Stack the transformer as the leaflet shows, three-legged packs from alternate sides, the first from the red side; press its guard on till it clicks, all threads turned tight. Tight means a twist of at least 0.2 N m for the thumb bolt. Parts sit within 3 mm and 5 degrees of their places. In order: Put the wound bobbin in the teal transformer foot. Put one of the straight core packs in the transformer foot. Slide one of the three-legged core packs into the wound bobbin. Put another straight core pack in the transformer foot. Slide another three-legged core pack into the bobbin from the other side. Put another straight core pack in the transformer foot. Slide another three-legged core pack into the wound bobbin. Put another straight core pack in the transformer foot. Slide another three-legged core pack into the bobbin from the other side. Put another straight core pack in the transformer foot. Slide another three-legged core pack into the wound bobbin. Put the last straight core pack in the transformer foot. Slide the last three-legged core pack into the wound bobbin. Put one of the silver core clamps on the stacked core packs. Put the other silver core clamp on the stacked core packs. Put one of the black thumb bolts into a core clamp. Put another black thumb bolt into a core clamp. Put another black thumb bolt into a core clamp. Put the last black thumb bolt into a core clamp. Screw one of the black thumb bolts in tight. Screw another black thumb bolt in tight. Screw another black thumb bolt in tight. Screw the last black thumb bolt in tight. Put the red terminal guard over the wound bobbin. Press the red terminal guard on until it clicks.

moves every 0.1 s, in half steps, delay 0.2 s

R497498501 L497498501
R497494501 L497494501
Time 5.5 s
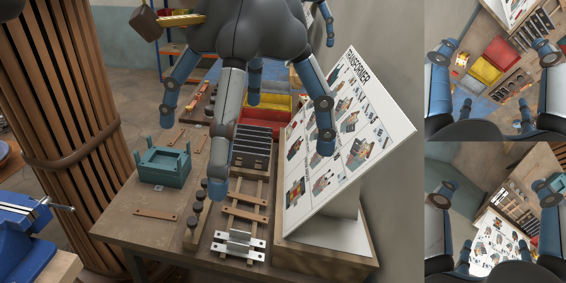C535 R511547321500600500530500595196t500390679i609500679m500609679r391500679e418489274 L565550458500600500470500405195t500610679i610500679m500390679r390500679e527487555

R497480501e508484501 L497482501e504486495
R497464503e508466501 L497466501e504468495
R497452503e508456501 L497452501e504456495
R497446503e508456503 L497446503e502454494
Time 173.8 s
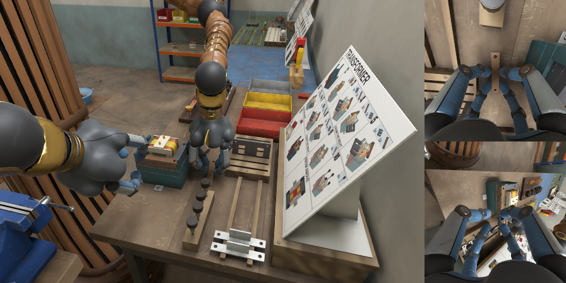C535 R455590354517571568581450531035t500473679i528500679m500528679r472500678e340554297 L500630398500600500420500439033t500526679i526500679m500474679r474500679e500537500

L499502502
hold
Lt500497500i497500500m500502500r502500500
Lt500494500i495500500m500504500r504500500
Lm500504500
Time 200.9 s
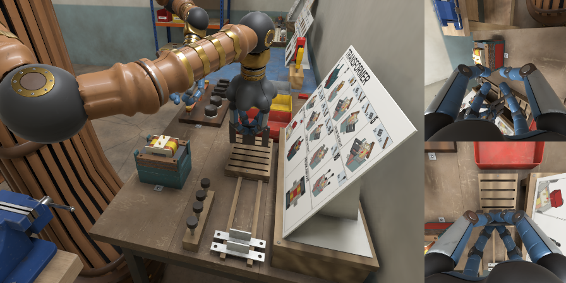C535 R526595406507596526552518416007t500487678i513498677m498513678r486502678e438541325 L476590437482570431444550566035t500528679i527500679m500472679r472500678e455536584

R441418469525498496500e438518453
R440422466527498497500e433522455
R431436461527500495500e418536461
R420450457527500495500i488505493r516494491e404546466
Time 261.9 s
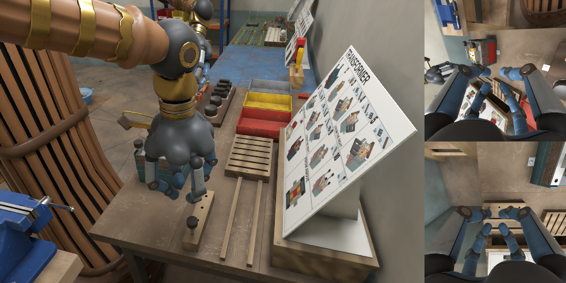C535 R487598341500600500586500552030t500475679i525500679m500524679r475500679e410486284 L480585453483571432444550566035t500528679i527500679m500472679r472500678e444527594

R498506493e500508500
hold
hold
hold
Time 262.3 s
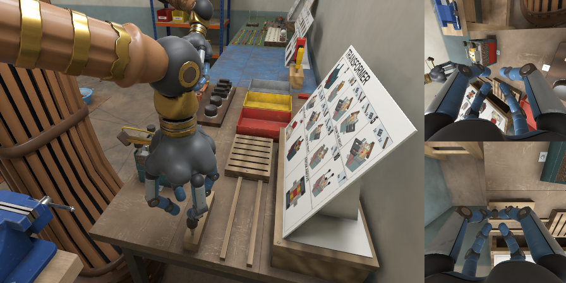C535 R488601337500600500586500552030t500475679i525500679m500524679r475500679e408488283 L480585453483571432444550566035t500528679i527500679m500472679r472500678e444527594

hold
R505516498
R510536495
R510542495
R506540496
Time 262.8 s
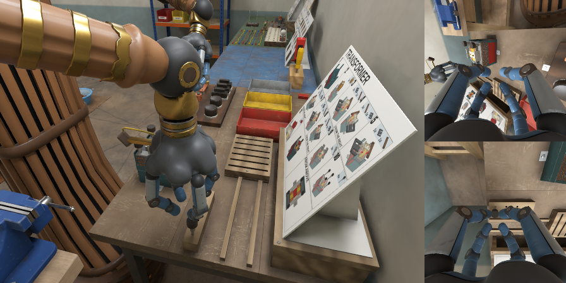C535 R489604337500600500586500551030t500475679i525500679m500524679r475500679e410491284 L480585454483571432444550566035t500528679i527500679m500472679r472500678e444527594

R499534497
R498526499e509514505
R498514499
hold
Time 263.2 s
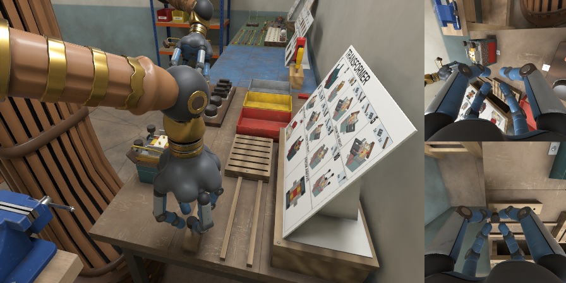C535 R490613336500600500586500551030t500475679i525500679m500524679r475500679e411496285 L480585453483571432444550566035t500528679i527500679m500472679r472500678e444527594

R497500501
Rt500502500i497500500m500498500r502500500
Rt500504500i495500500m500496500r505500500
Rt500504500m500496500
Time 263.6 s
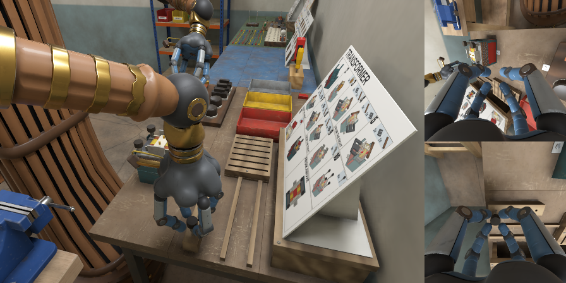C535 R490614336500600500586500551030t500475679i525500679m500524679r475500679e411496285 L480585453483571432444550566035t500528679i527500679m500472679r472500678e444527594

Rt500504500i495500500m500495500r505500500
Rt500504500i495500500m500495500r505500500
Rt500501500i499500500m500499500r501500500
Rt500503498i494500497m500495497r505500497
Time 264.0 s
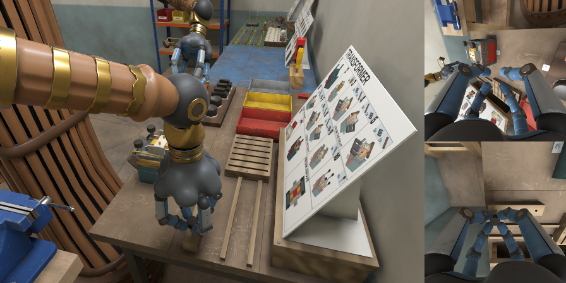C535 R490614336500600500586500551021t500480679i520500680m500520680r480500680e411496285 L480585453483571432444550566035t500528679i527500679m500472679r472500678e444527594

Rt500506496i490500494m500491494r510500494
R498498499t500508495i487500492m500488493r513500492
R496490501t500507496m500489494r512500493
R494480504i488500494r511500494
R496466505
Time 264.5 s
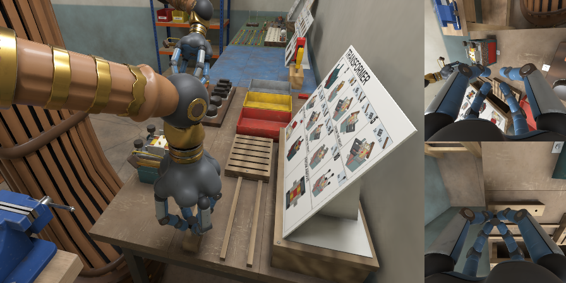C535 R490614336500600500586500551019t500481678i519500679m500519678r481500678e411496285 L480585453483571432444550566035t500528679i527500679m500472679r472500678e444527594

R497452503
R495444507e499464497
R493438514
R489430532
